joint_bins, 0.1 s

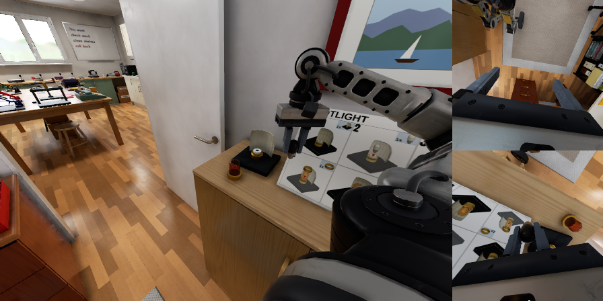R joints 75 109 -51 116 -74 110 -121, 239 -476 183, 0 -1 -100, 74 67 0, 26. L joints 21 140 17 97 -31 115 -161, 226 335 409, 0 0 -100, 0 100 0, 110. Torso joints 418. Base. Head -46 30. Camera 103 -65 401, 60 -62 -50, -72 -70 0

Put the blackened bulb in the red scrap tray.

128 129 128 128 128 128 128 49 129 128 128 128 128 128 128 255 128 124 128 125 128 128
